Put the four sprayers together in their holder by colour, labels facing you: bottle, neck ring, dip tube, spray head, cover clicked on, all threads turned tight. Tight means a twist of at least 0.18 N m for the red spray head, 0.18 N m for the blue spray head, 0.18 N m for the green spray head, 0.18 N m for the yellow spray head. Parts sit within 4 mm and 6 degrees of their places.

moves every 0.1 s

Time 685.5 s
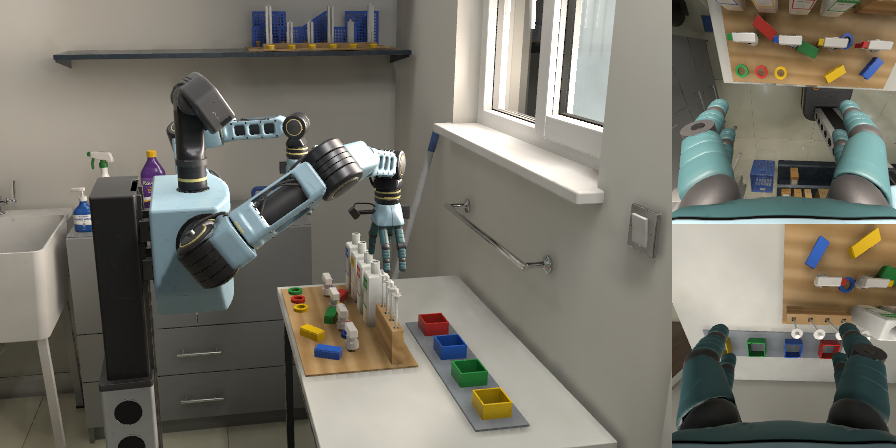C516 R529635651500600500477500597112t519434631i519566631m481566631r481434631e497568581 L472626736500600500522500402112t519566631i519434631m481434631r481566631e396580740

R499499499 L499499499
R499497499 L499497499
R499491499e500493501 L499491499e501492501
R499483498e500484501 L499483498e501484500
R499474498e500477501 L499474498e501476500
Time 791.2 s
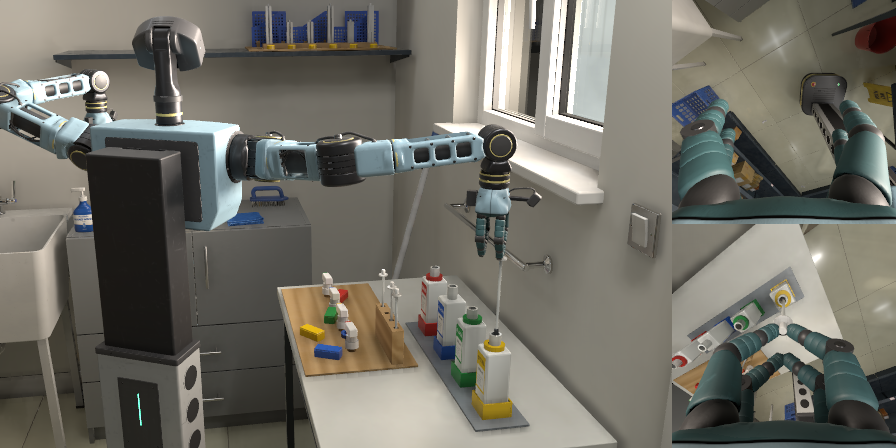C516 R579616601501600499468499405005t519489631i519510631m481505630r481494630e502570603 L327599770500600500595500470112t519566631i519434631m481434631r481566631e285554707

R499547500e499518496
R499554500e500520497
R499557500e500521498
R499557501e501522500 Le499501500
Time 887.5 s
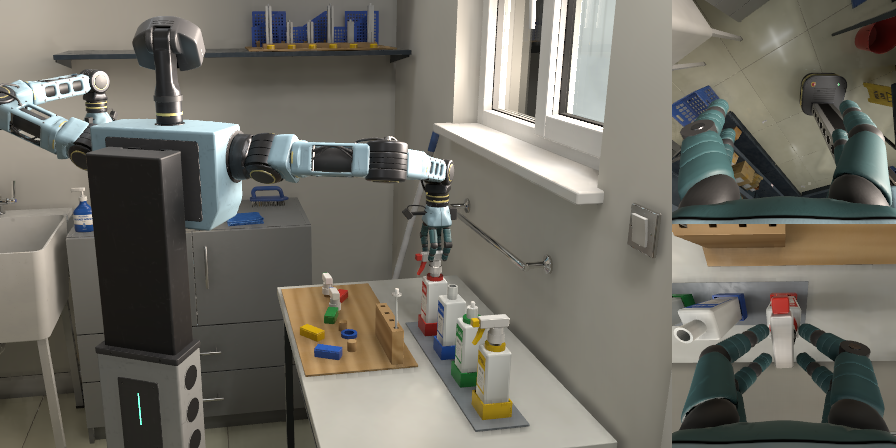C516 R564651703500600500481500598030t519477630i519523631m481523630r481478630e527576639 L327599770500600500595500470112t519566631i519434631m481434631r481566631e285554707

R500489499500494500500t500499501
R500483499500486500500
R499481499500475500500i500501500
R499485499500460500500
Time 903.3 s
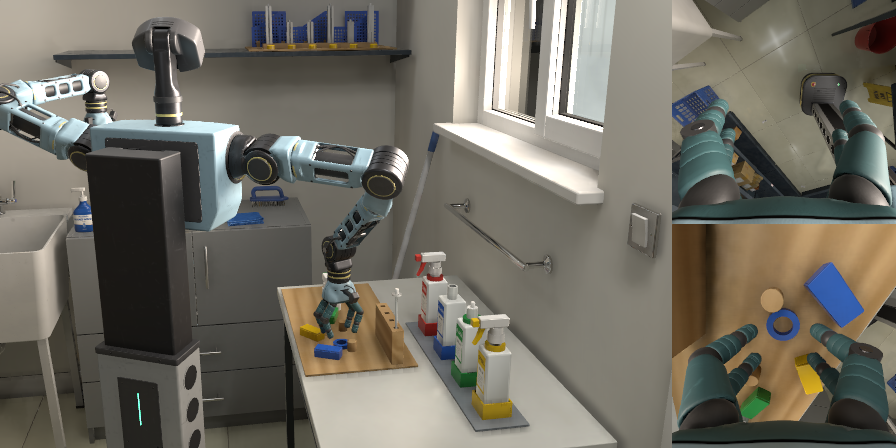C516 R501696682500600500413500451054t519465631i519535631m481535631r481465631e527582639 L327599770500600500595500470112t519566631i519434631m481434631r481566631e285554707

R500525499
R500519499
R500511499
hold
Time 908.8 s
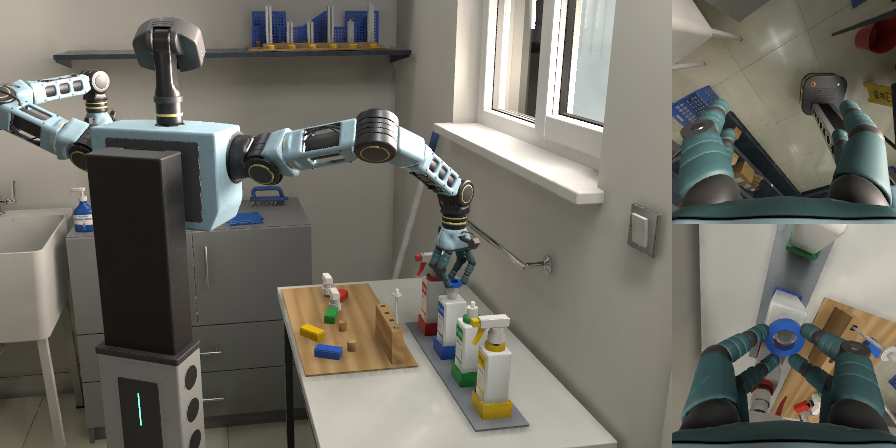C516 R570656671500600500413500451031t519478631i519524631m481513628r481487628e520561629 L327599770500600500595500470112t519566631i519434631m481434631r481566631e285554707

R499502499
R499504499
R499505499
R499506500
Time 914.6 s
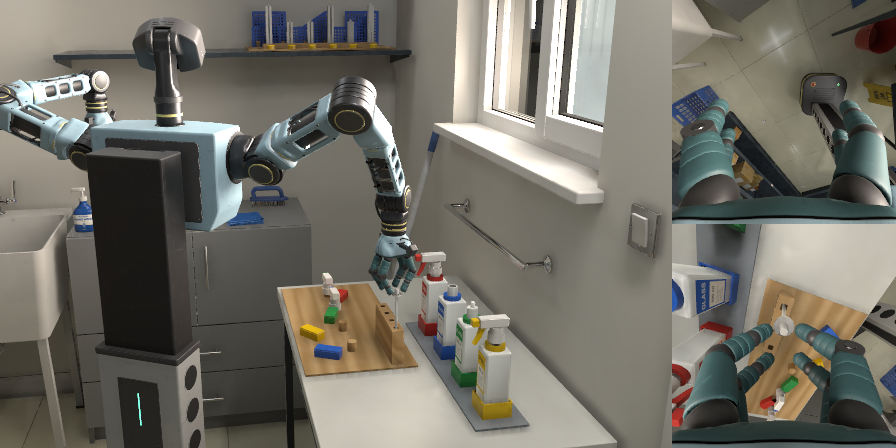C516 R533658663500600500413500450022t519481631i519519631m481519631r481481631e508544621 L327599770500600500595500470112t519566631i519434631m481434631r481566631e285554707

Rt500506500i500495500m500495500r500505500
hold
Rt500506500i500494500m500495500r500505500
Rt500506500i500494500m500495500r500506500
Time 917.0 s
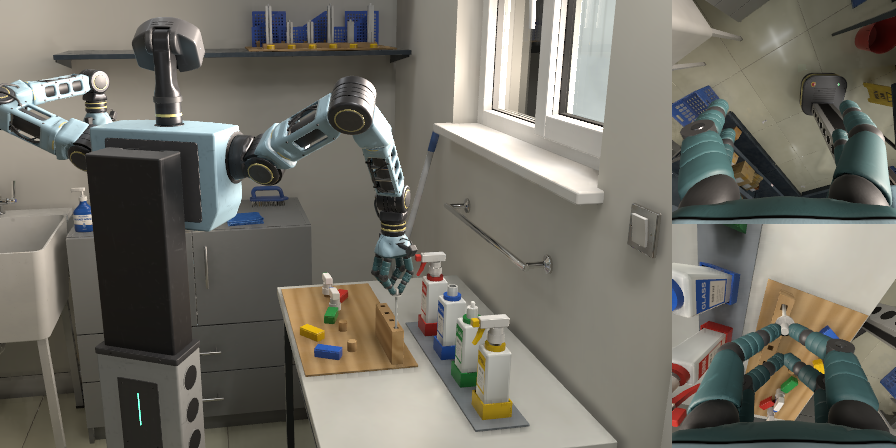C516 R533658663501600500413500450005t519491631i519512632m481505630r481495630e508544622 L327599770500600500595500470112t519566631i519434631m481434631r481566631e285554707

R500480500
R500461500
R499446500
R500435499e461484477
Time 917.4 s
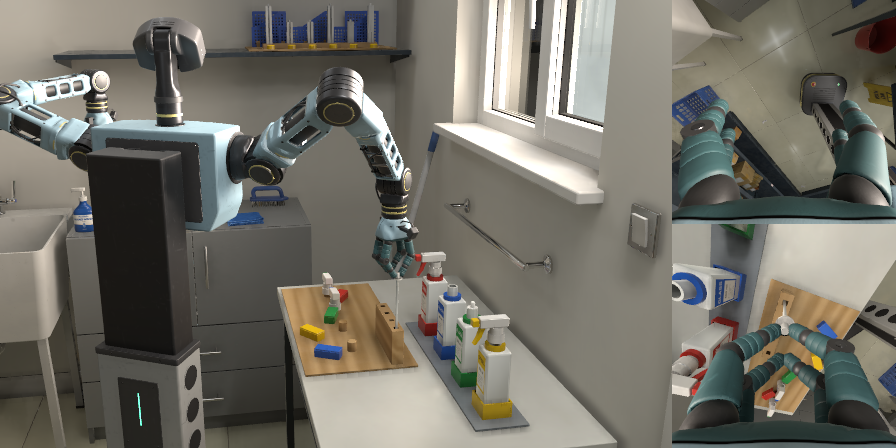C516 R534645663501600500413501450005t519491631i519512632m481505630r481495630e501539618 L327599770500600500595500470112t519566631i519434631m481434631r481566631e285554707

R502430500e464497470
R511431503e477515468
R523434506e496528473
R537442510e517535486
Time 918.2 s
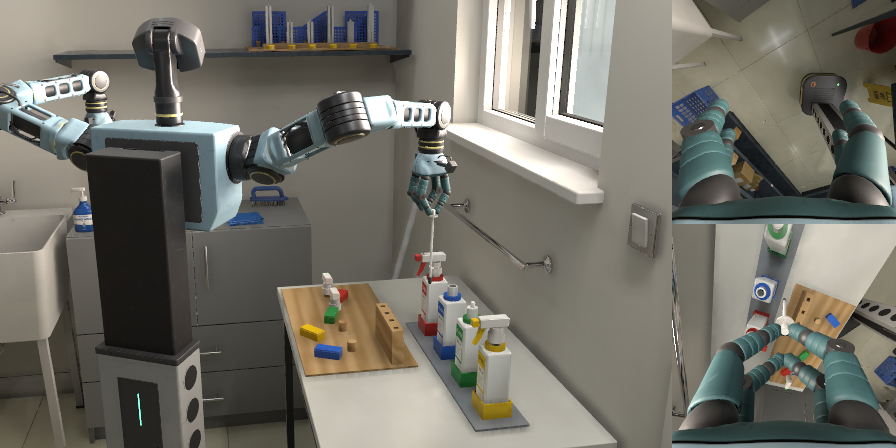C516 R557609670499600500413499450005t519491631i519512632m481505630r481495630e504549612 L327599770500600500595500470112t519566631i519434631m481434631r481566631e285554707

R549501516500501500500
R533505510
R519504505
R508502501
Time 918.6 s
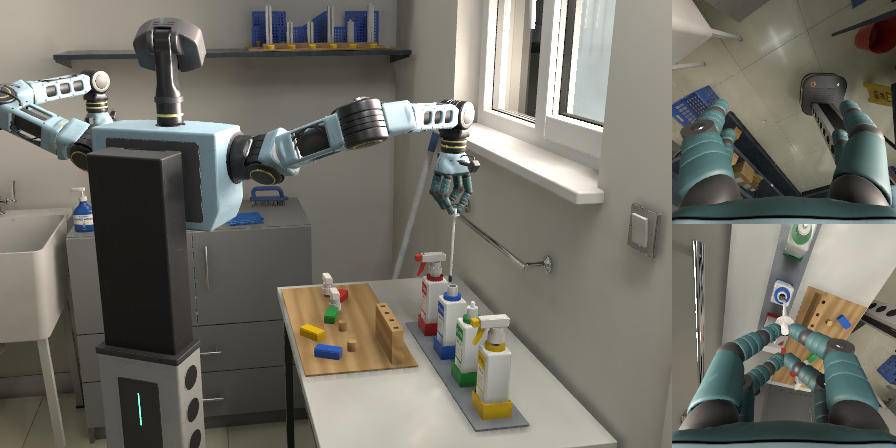C516 R568611673499600500413499451005t519491631i519512632m481505630r481495630e513553621 L327599770500600500595500470112t519566631i519434631m481434631r481566631e285554707

R503500500
hold
R500500499500500499500
R500500499
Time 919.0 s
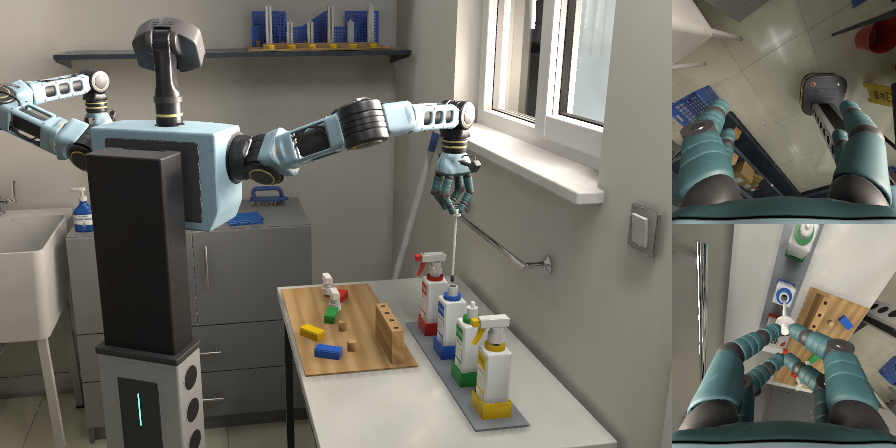C516 R569611673500600500413500451005t519491631i519512632m481505630r481495630e513553621 L327599770500600500595500470112t519566631i519434631m481434631r481566631e285554707

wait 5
R498499499
hold
hold
R499499499
hold
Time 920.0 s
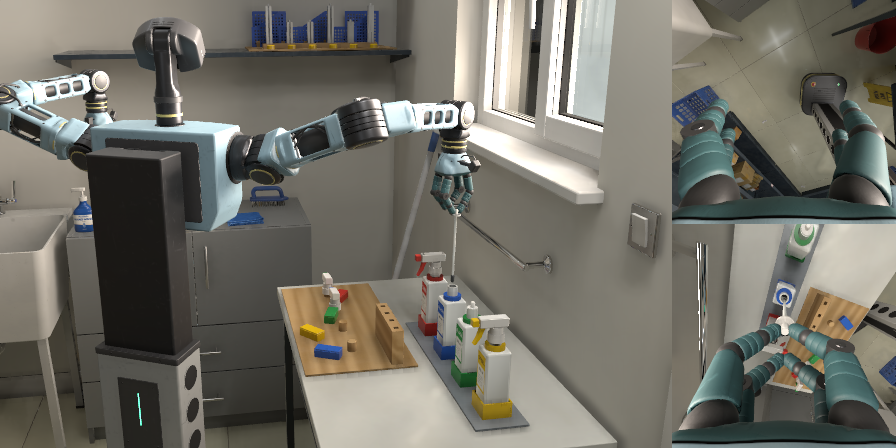C516 R569611673500600500413500451005t519491631i519512632m481505630r481495630e513553621 L327599770500600500595500470112t519566631i519434631m481434631r481566631e285554707

hold
R498505499
R498511498499500500500
R498519498
R499525499
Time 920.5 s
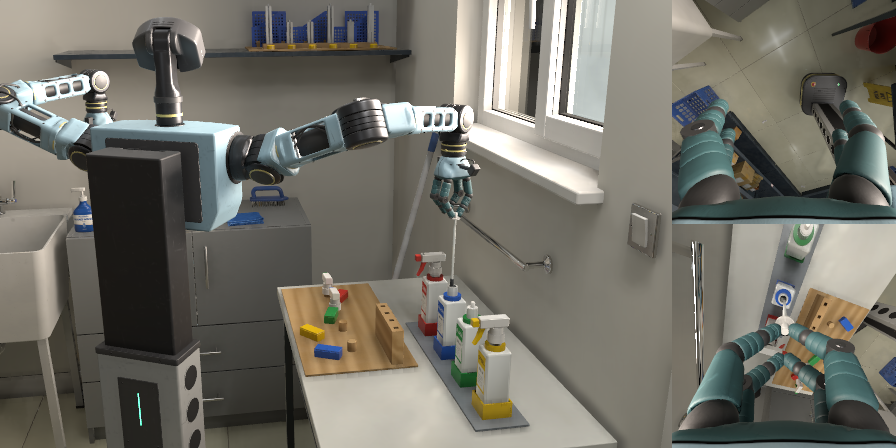C516 R569614673500600499413499451005t519491631i519512632m481505630r481495630e513553621 L327599770500600500595500470112t519566631i519434631m481434631r481566631e285554707

R499537499
R499547499
R499554499
R499556499
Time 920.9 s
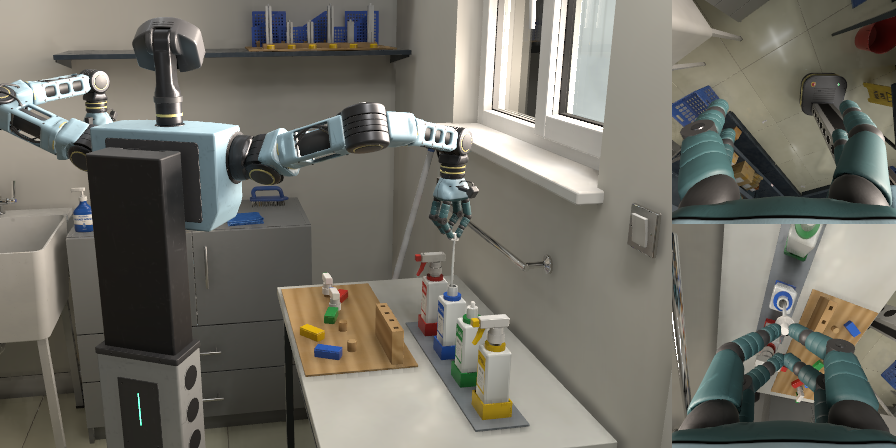C516 R568628673500600499413499451005t519491631i519512632m481505630r481495630e515556622 L327599770500600500595500470112t519566631i519434631m481434631r481566631e285554707

R499557499500500499500
R499556499
R499550499
R499542499
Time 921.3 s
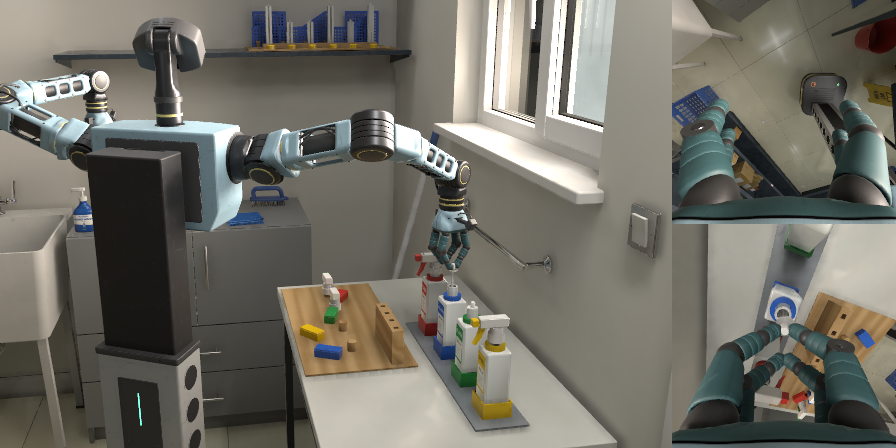C516 R568648673500600499413499451005t519491631i519512632m481505630r481495630e519560625 L327599770500600500595500470112t519566631i519434631m481434631r481566631e285554707

R499529499
R499518499m500482490r500518489
R499508499t500511495i500482491m500489494r500512493
Rt500501498i500495497m500502499r500499499
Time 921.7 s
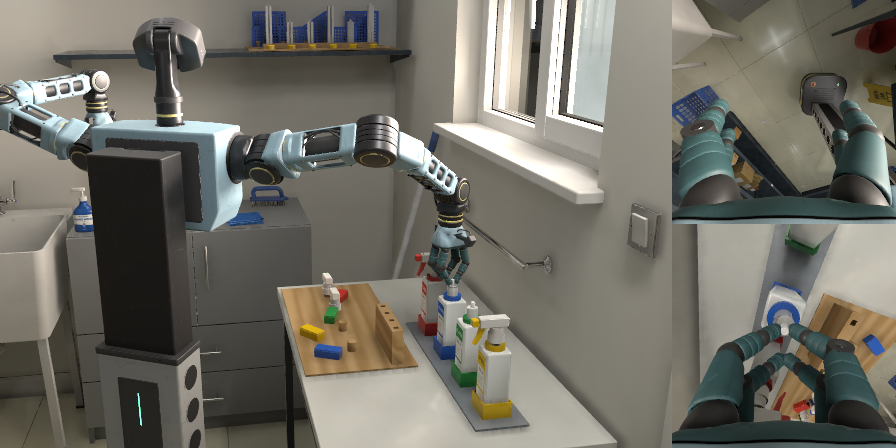C516 R568656673500600499413499451005t519490631i519512632m481505630r481495630e520563627 L327599770500600500595500470112t519566631i519434631m481434631r481566631e285554707

Rt500493500i500504499m500511501r500490501
Rt500492500i500506499m500511501r500489501
Rt500493500i500507500
Rt500497500i500504500
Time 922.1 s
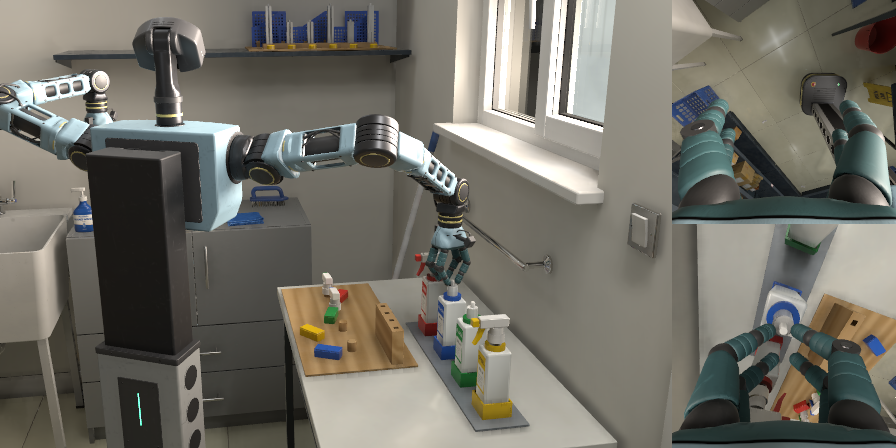C516 R568656673500600499413500451017t519483631i519516631m481515631r481485631e520563627 L327599770500600500595500470112t519566631i519434631m481434631r481566631e285554707

hold
Rt500501500
hold
hold
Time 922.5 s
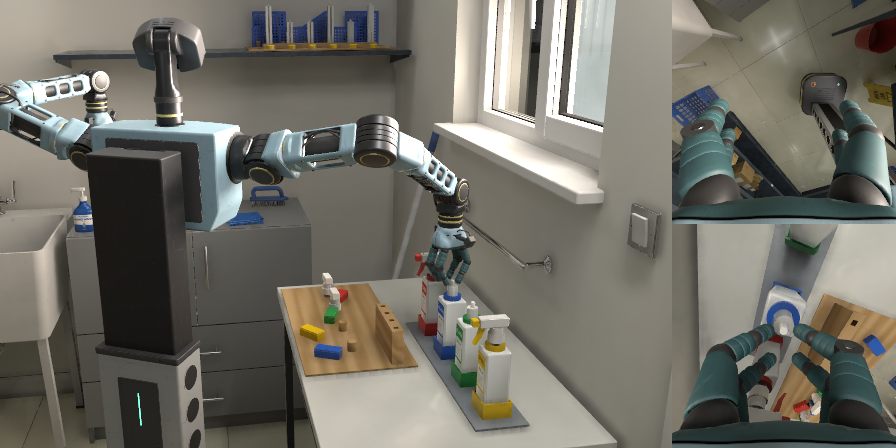C516 R568656673500600499413500451018t519483631i519517631m481517631r481483631e520563627 L327599770500600500595500470112t519566631i519434631m481434631r481566631e285554707

hold
hold
hold
hold
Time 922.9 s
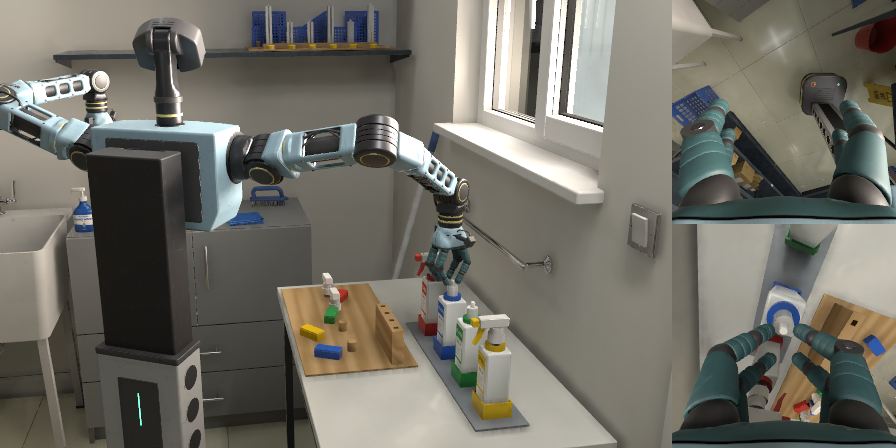C516 R568656673500600499413500451018t519483631i519517631m481517631r481483631e520563627 L327599770500600500595500470112t519566631i519434631m481434631r481566631e285554707

hold
hold
hold
hold
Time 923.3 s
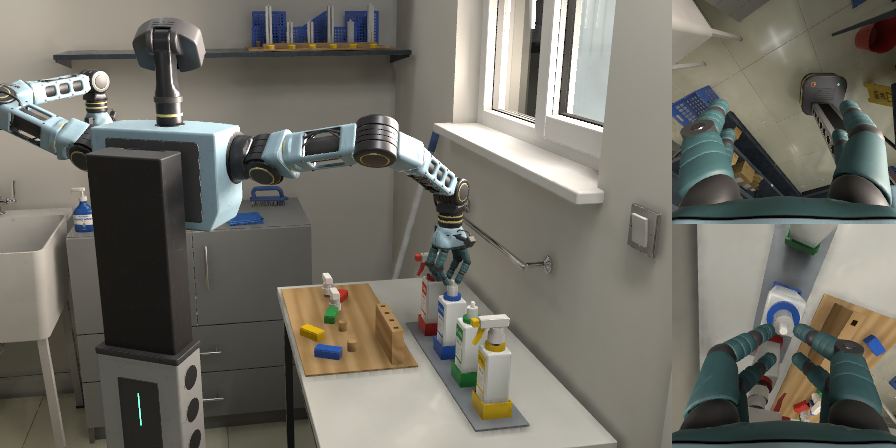C516 R568656673500600499413500451018t519483631i519517631m481517631r481483631e520563627 L327599770500600500595500470112t519566631i519434631m481434631r481566631e285554707

hold
hold
hold
R498489500e497498495
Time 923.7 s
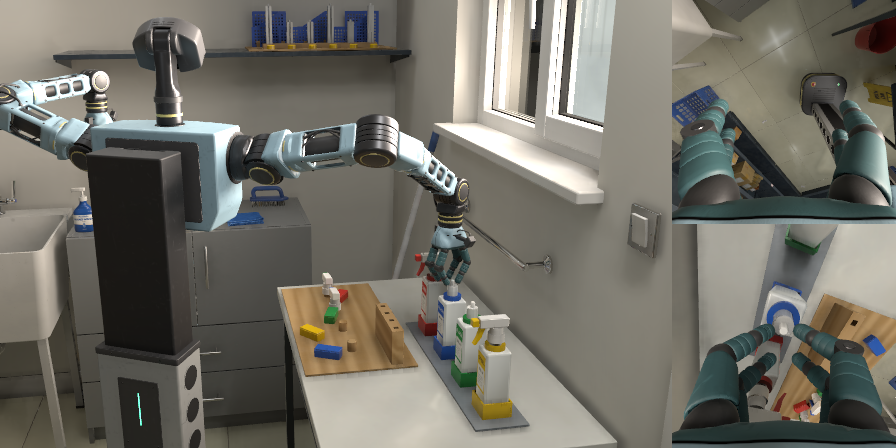C516 R568656673500600499413500451018t519483631i519517631m481517631r481483631e520563627 L327599770500600500595500470112t519566631i519434631m481434631r481566631e285554707

R496477502t500493500i500506500m500507500r500493500e495495492
R490464507500501500500t500490500i500510500m500510500r500490500
R481458515500502500500
R468462526500504500500
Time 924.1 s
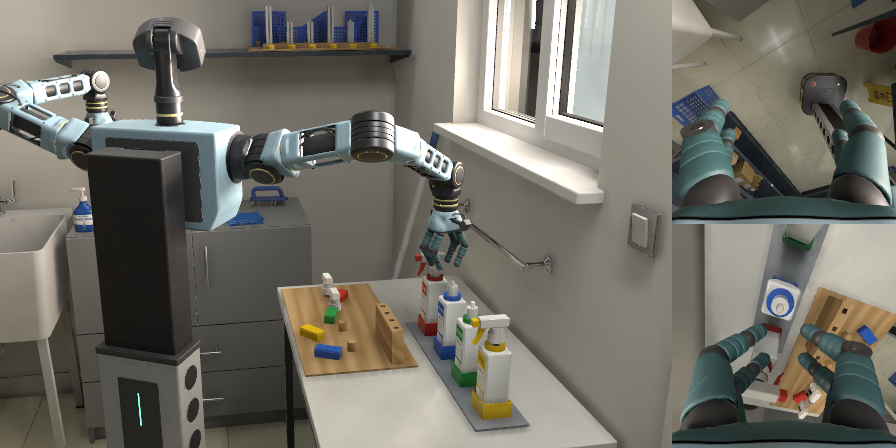C516 R565645676501600499412500452036t519474631i519526631m481525631r481475631e518560624 L327599770500600500595500470112t519566631i519434631m481434631r481566631e285554707

R456471536499506500500
R447486544499507500500
R443498549499507500500
R441509550499507500500
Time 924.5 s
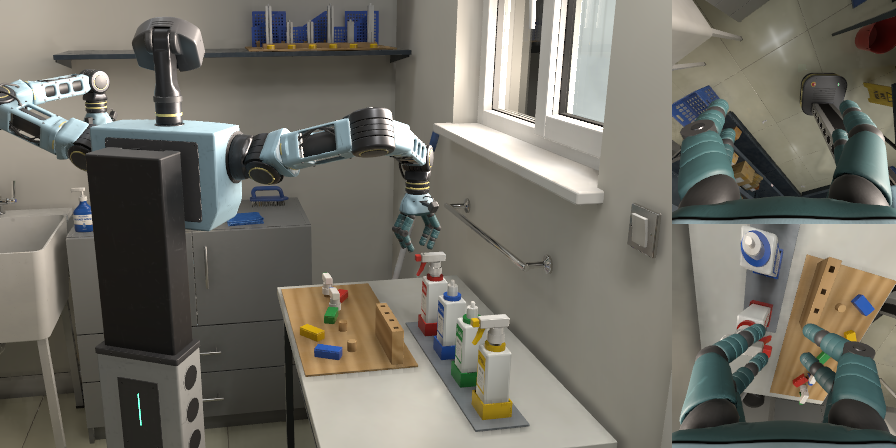C516 R548640692502600497409500459038t519473631i519527631m481527631r481473631e518558626 L327599770500600500595500470112t519566631i519434631m481434631r481566631e285554707

R440516550499508501500
R441522549499508501500
R442525548500508501500
R444529547500507500500
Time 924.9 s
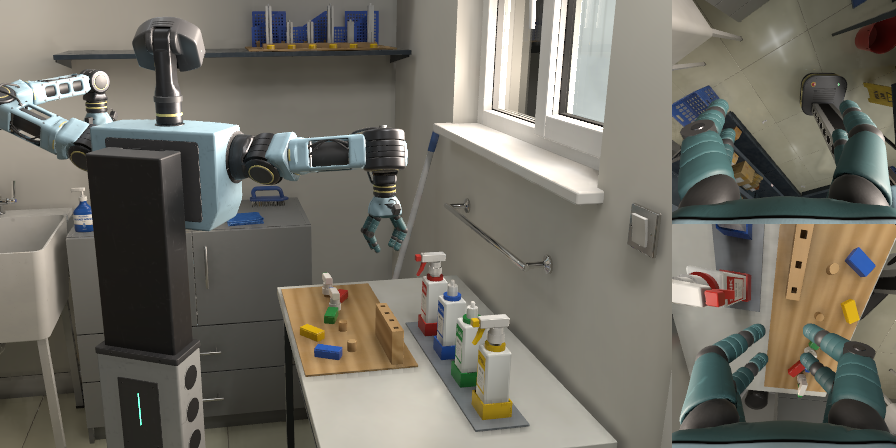C516 R528647709501600495405499468038t519473631i519527631m481527631r481473631e525569636 L327599770500600500595500470112t519566631i519434631m481434631r481566631e285554707

R445533546500507500500
R447538544500507500500
R449542543500507500500e496562551
R452546540500506499500
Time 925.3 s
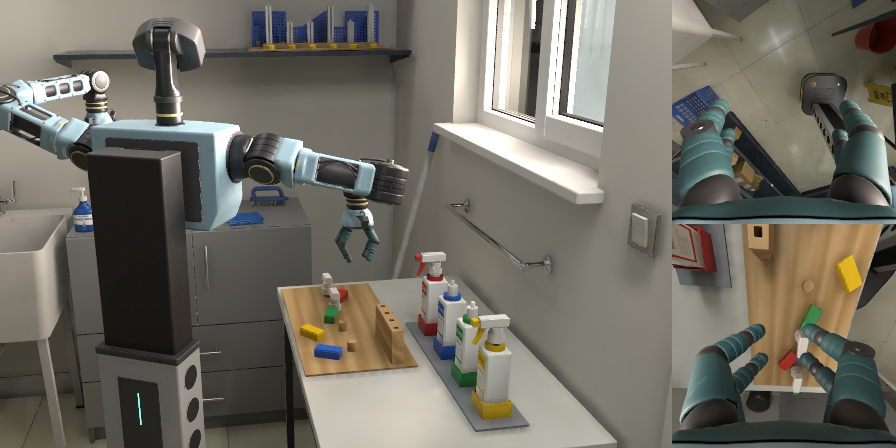C516 R511660724500600494403499476038t519473631i519527631m481527631r481473631e527591651 L327599770500600500595500470112t519566631i519434631m481434631r481566631e285554707

R455548538500506499500
R461547531500505499500
R469542525
R481530515501502500500
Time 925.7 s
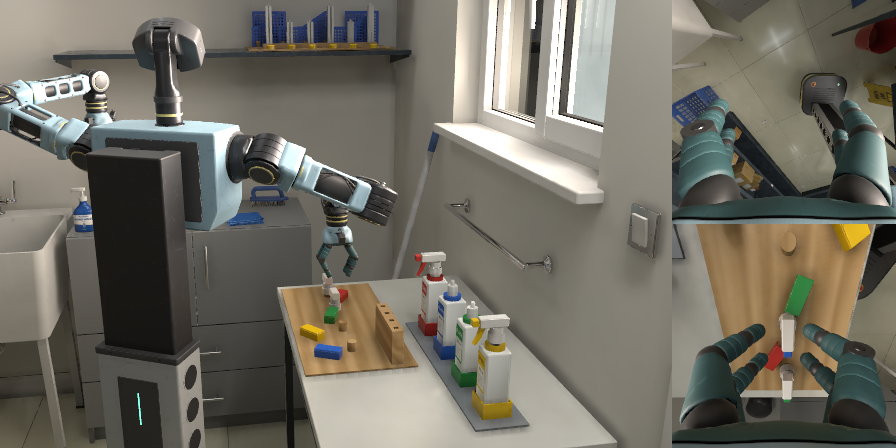C516 R498676735501600493402500481038t519473631i519527631m481527631r481473631e522607666 L327599770500600500595500470112t519566631i519434631m481434631r481566631e285554707

R490518507501501500500
hold
R500503499
hold
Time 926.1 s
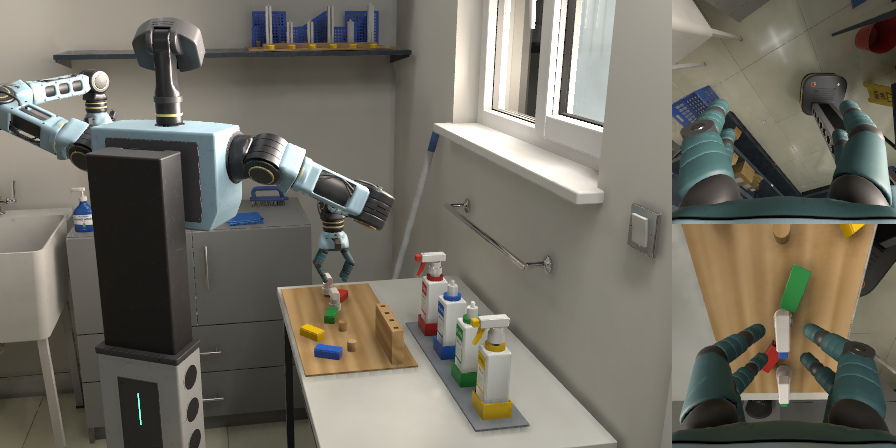C516 R497679737501600494402500482038t519473631i519527631m481527631r481473631e520610669 L327599770500600500595500470112t519566631i519434631m481434631r481566631e285554707

R500500500
hold
hold
hold
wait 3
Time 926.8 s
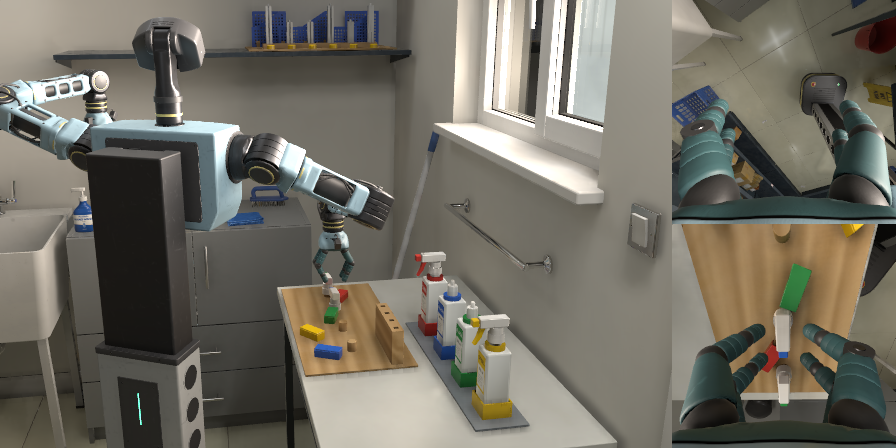C516 R497679737501600494402500482038t519473631i519527631m481527631r481473631e520610669 L327599770500600500595500470112t519566631i519434631m481434631r481566631e285554707

R501500498
hold
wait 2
R501507499499500500500m500501500r500499500
R501516499497500499500
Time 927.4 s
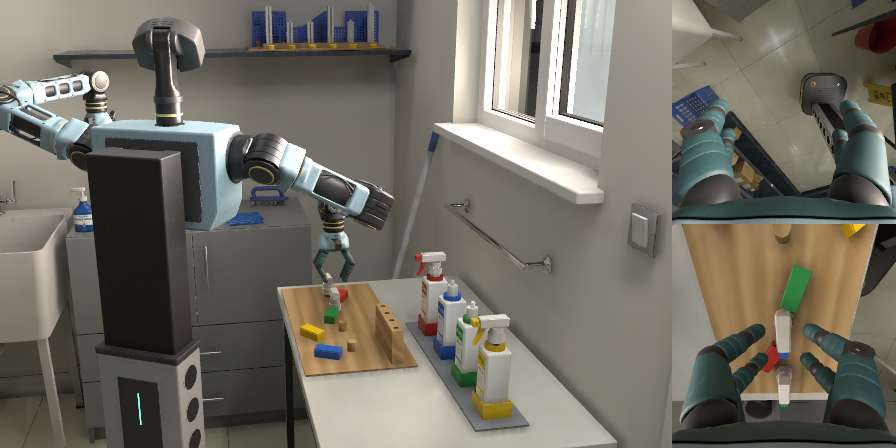C516 R497679737501600494402500482038t519473631i519527631m481527631r481473631e520610669 L327599770500600500595500470112t519566631i519434631m481434631r481566631e285554707

R501525499
R501528498498501499500
R501526497
R501520497
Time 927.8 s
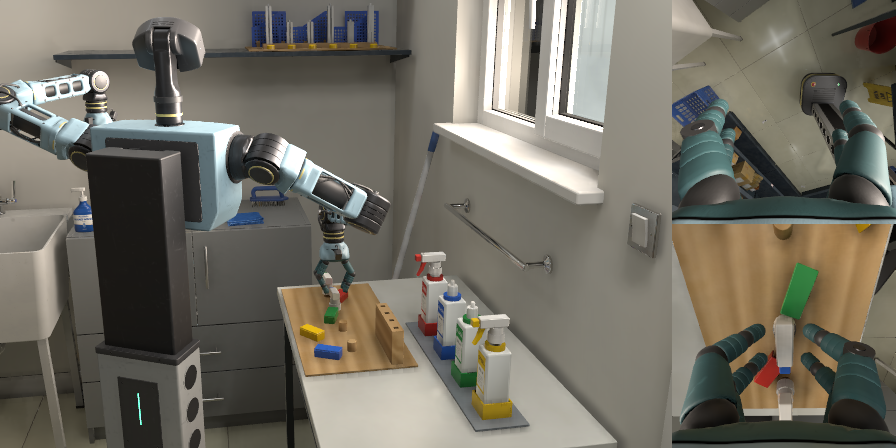C516 R497688736502600490402500482038t519473631i519527631m481527631r481472631e518614670 L327599770500600500595500470112t519566631i519434631m481434631r481566631e285554707

R500512497
R500505498
hold
Rt500505500i500495500m500496500r500505500
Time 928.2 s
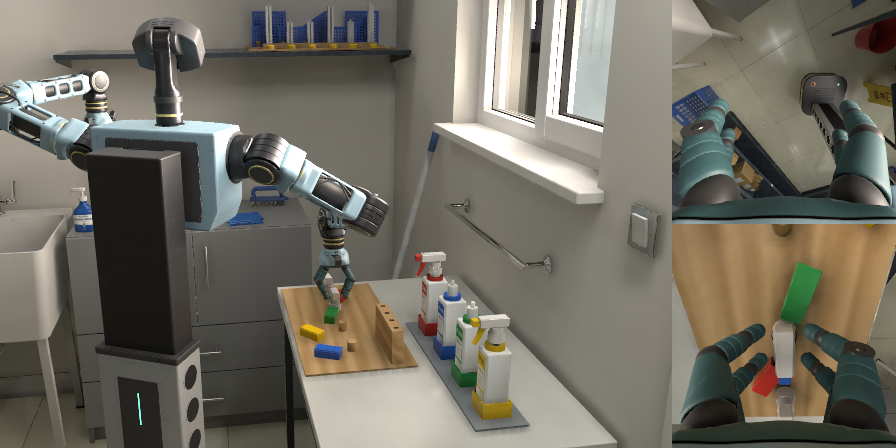C516 R497691736502600491402500482038t519473631i519527631m481528631r481472631e517615670 L327599770500600500595500470112t519566631i519434631m481434631r481566631e285554707

hold
Rm500496500
R500500499t500505500i500496500m500496500r500505500
Rt500505500i500496500m500496500r500505500
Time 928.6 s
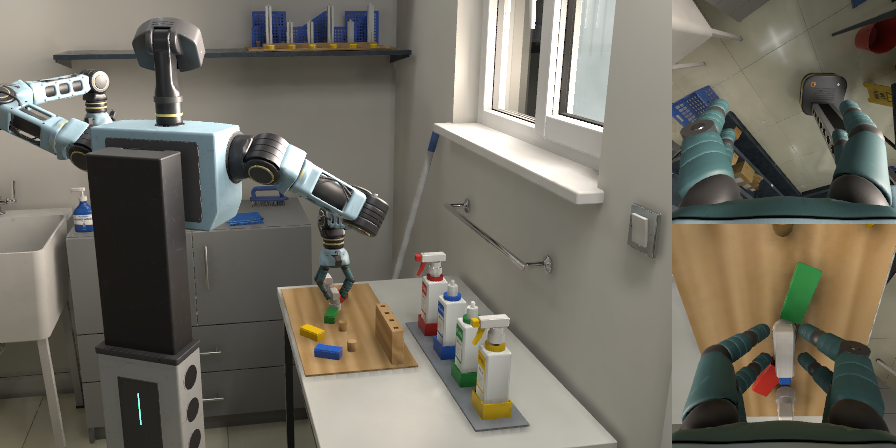C516 R497691736502600491402500482028t519479631i519523631m481523631r481477631e517615670 L327599770500600500595500470112t519566631i519434631m481434631r481566631e285554707

Ri500496500m500496500
Rt500505500i500496500m500496500r500505500
Rt500504500i500496500m500496500r500505500
Rt499500500i500499500m500496500
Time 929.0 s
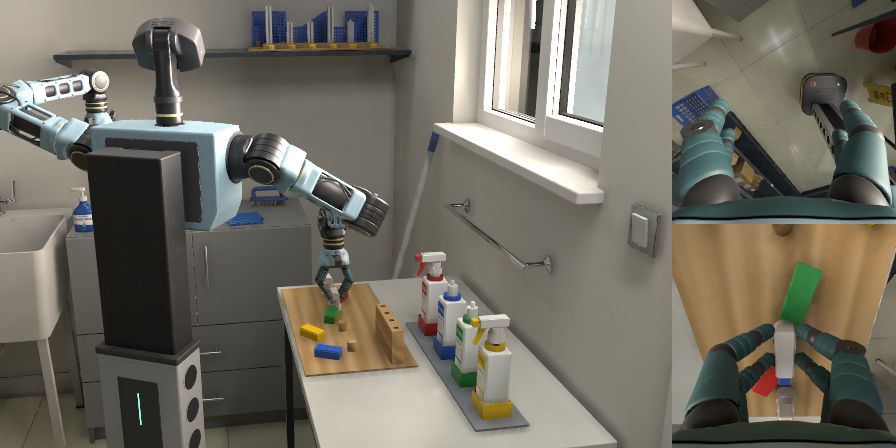C516 R497691736502600491402500482020t519484631i519519631m481519631r481483631e517615670 L327599770500600500595500470112t519566631i519434631m481434631r481566631e285554707

Rt500501500m500500501r500501500
Rt500512495i500482493m500483493r500517493
Rt500523488i500467482m500467482r500532481
Rt500530482i500457470m500458470r500541470
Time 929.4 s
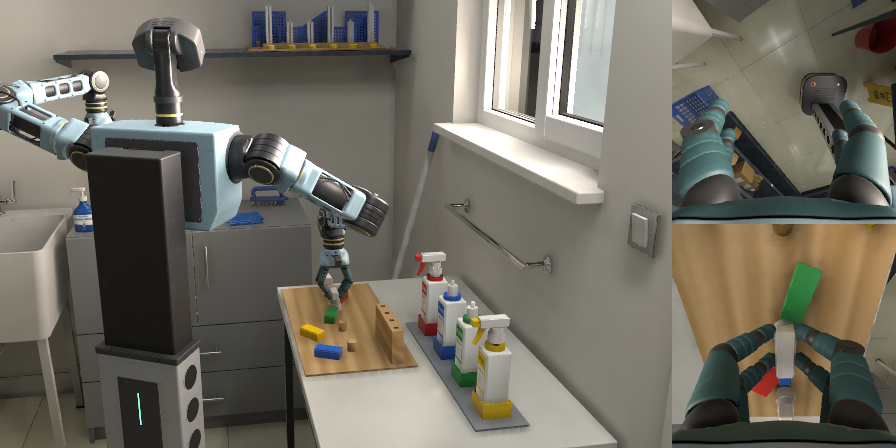C516 R497691736502600491402500482016t519485630i519518631m481517631r481485630e517615670 L327599770500600500595500470112t519566631i519434631m481434631r481566631e285554707

Rt500528483i500458471m500459471r500540471
Rt500527484r500539472
Rt500527485
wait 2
Re502495504
Re506487507
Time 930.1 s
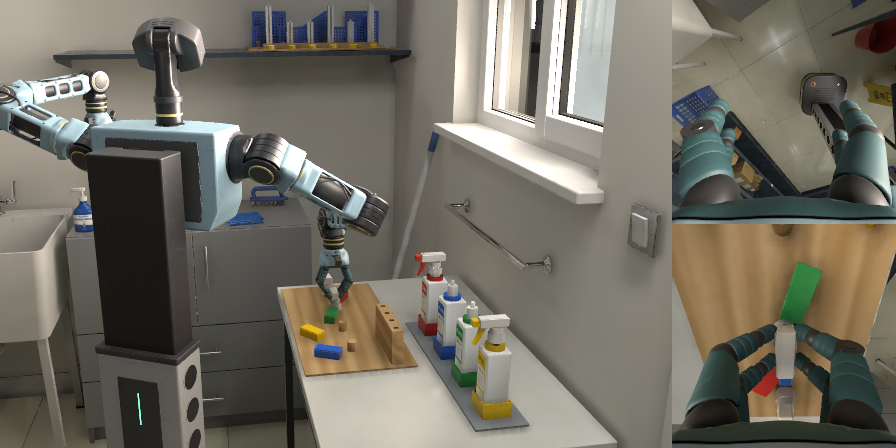C516 R497692736502600491402500482015t519486630i519517631m481517630r481486630e517614671 L327599770500600500595500470112t519566631i519434631m481434631r481566631e285554707

Re508481511
Re509477513
Re508476514
Re507476514
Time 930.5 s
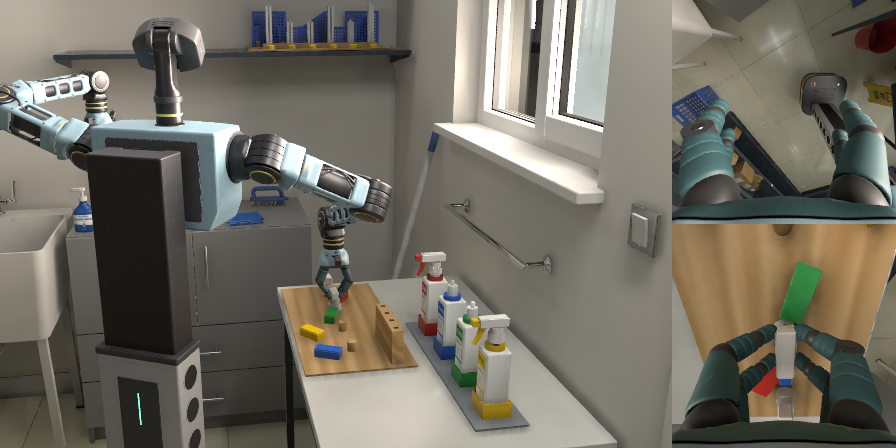C516 R497692736502600491402501482015t519486630i519517631m481517630r481486630e520607674 L327599770500600500595500470112t519566631i519434631m481434631r481566631e285554707

Re505479512
hold
hold
hold
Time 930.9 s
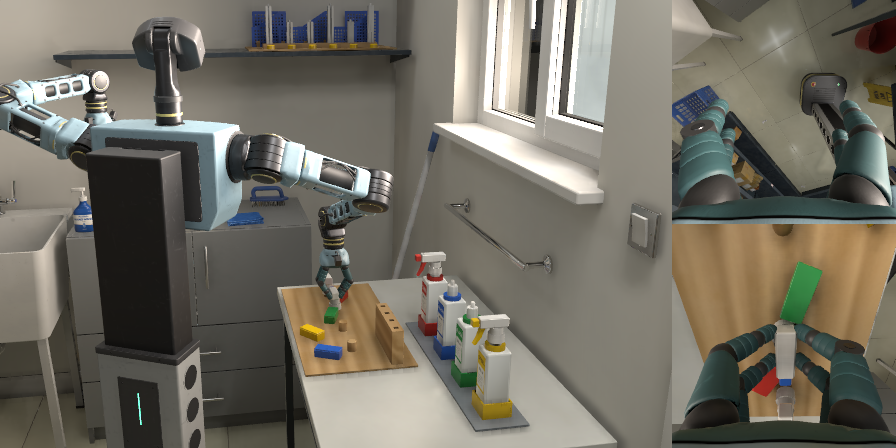C516 R497691736502600491402500482015t519486630i519517631m481517630r481486630e521602677 L327599770500600500595500470112t519566631i519434631m481434631r481566631e285554707

hold
R500488499
R501474498500499500500
R503453493500496501500
R508439485500491501500
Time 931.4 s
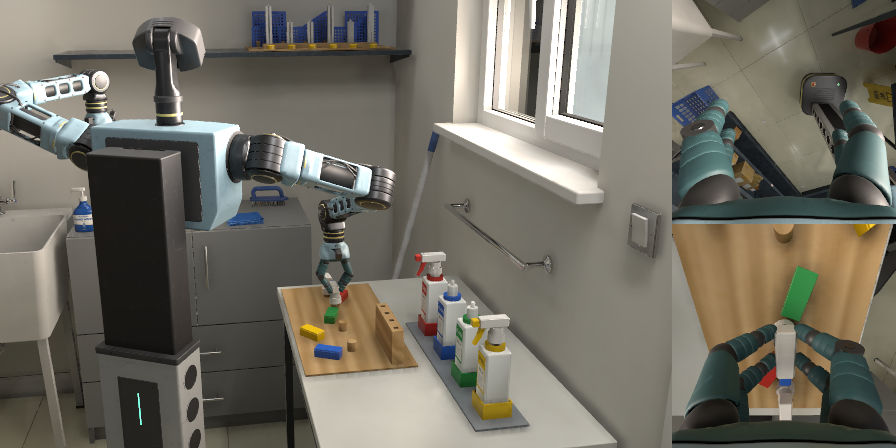C516 R498684736502600491402500481015t519486630i519517631m481517630r481486630e523599675 L327599770500600500595500470112t519566631i519434631m481434631r481566631e285554707

R515433472500484502500
R523436460500476502500
R531444449500469503500
R536452443500464503500
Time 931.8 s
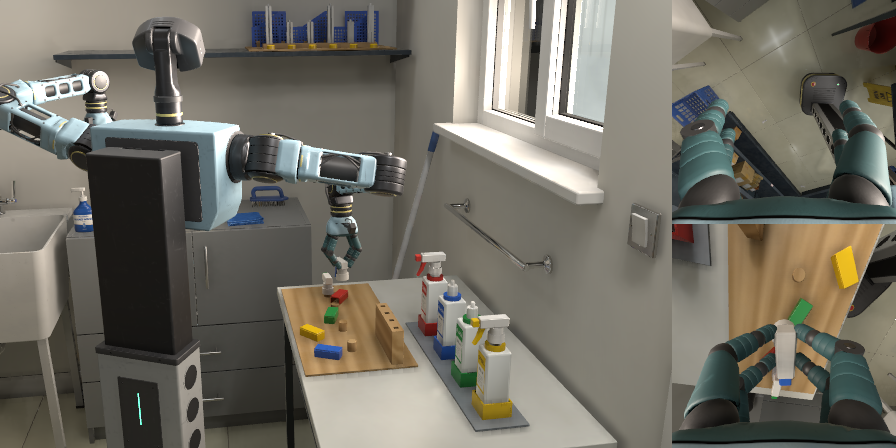C516 R504663724502600493409499458015t519486630i519517631m481517630r481486630e528588659 L327599770500600500595500470112t519566631i519434631m481434631r481566631e285554707

R542461440499460503500
R547466440500458503500
R551470441500456503500e481473432
R554471443500456503500
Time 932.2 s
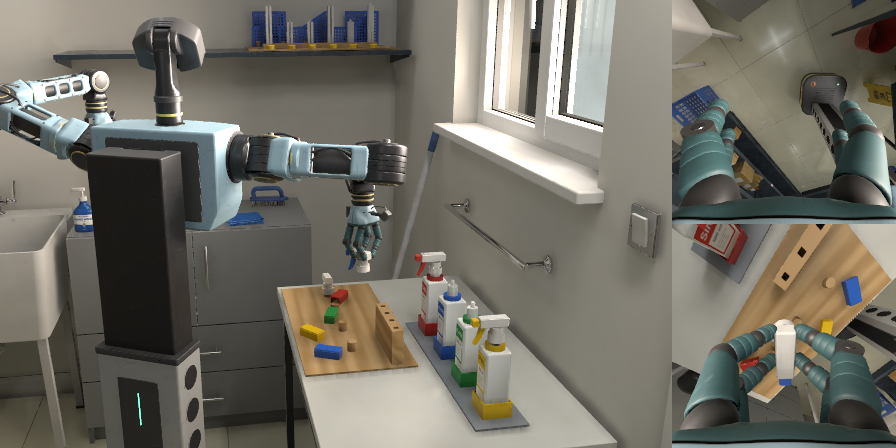C516 R519650704502600494438497421015t519486630i519517631m481517630r481486630e525576634 L327599770500600500595500470112t519566631i519434631m481434631r481566631e285554707

R557473445500455503500
R560475448500455502500
R564478451500455502500t500526486m500459471r500539473
R567482455500455501500e485494479
